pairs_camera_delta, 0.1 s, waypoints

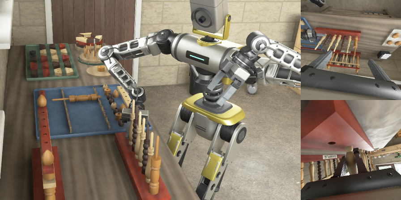R -77 150 1641, -12 82 -56, 99 10 -6, 28. L 215 -21 1298, -58 76 29, 11 43 -90, 110. Base. Camera 918, 6 -90 -43

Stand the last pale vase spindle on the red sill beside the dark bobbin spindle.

R: position x=+0 y=+1 z=+0 rotation rx=+0.5 ry=+0.6 rz=-0.2 grip=+14 | L: position x=+1 y=+0 z=+0 rotation rx=-0.1 ry=+0.1 rz=-0.4 | base forward=+1 left=+0 turn_left=+0.0
